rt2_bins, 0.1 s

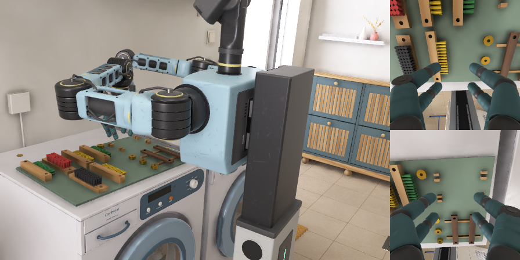R 612 -210 997, 0 0 -100, -16 -99 0, 58, tips 19 -37 131, 19 37 131, -19 37 131, -19 -37 131. L 461 -16 997, 0 0 -100, -16 -99 0, 42, tips 18 29 131, 19 -29 131, -19 -30 131, -19 30 131. Base. Camera -407 906 1420, 50 -81 -30, -84 -54 6

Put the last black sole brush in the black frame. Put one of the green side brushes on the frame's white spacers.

0 128 128 128 128 128 128 123 128 128 128 128 128 128 128 128 128 128 128 128 128 128 128 128 128 128 158 128 128 128 128 128 128 128 128 128 128 128 128 129 148 129
